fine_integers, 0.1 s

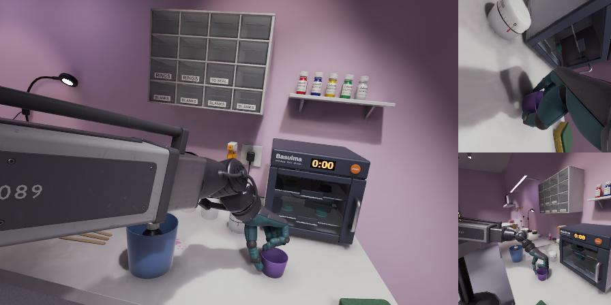R 663 118 23, 8 -35 -93, 97 23 -1, 26, tips 15 16 122, 15 77 123, 6 36 87, -9 31 78, -18 32 70. Camera 288 -213 360, 57 80 -21, 82 -56 10
66300,11774,2289,17566,22341,-3324,2583,1521,1585,12203,1547,7746,12316,618,3589,8663,-866,3132,7800,-1804,3209,7003

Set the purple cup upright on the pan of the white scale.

66279,11763,2390,17567,22341,-3326,2811,1470,1341,12205,1548,8183,12317,583,3619,8716,-873,3126,7751,-1786,3235,6974
